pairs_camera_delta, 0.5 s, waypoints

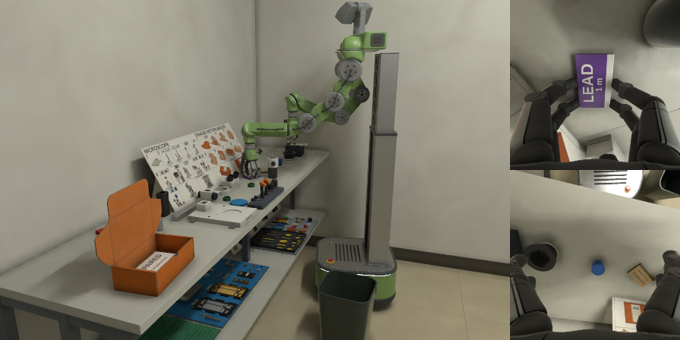R 228 -171 2430, 2 97 25, -17 25 -95, 126, tips 18 -98 130, 18 98 132, -18 98 131, -18 -99 131. L -28 31 2193, 1 97 26, 66 19 -73, 46, tips 19 30 147, 18 -32 147, -18 -31 147, -18 31 146. Base. Camera 596, -2 -97 -25

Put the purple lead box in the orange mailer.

R: position x=-23 y=+12 z=-18 rotation rx=+0.1 ry=+6.3 rz=+1.6 thumb thumb_x=+0 thumb_y=+14 thumb_z=+11 index index_x=+0 index_y=-10 index_z=+6 middle middle_x=+0 middle_y=-12 middle_z=+8 ring ring_x=+0 ring_y=+10 ring_z=+6 | L: position x=+1 y=-11 z=-4 rotation rx=+0.0 ry=+0.1 rz=-0.2 grip=-17 thumb thumb_x=+0 thumb_y=-14 thumb_z=-4 index index_x=+0 index_y=+20 index_z=-6 middle middle_x=+0 middle_y=+20 middle_z=-6 ring ring_x=+0 ring_y=-20 ring_z=-5 | base forward=+0 left=+0 turn_left=+0.0
